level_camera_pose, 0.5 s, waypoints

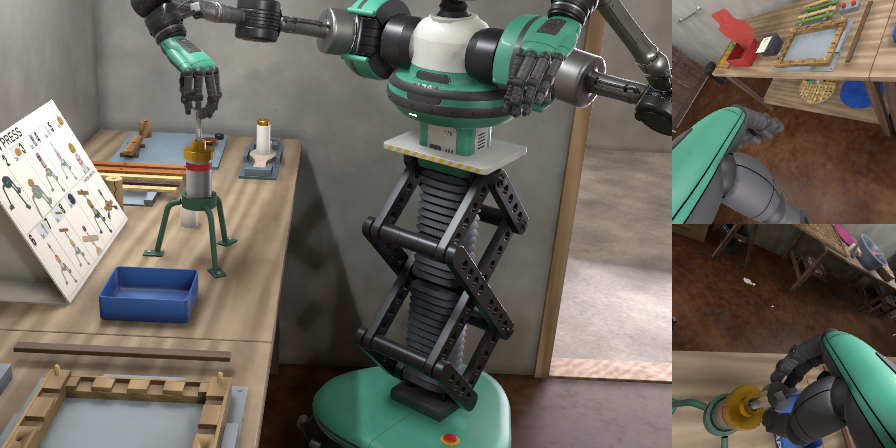R -239 370 1560, 0 100 0, 82 0 -57, 25, tips 15 22 125, 24 63 126, 6 61 126, -10 40 66, -21 39 60. L 323 274 1326, 0 100 0, 65 0 76, 96, tips 15 12 123, 21 -106 124, 4 -106 125, -13 -107 122, -28 -104 102. Base. Camera 1472, 2 35 94, 100 -5 0
R440592640500600500582500443025t500500500i500500500m500500500r500500500l500500500 L581569581500600500565500576096t500500500i500500500m500500500r500500500l500500500 B500500500

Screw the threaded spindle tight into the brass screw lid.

R440593640500600500574500433009t500513497i498495499m500497498r500500496l501501496
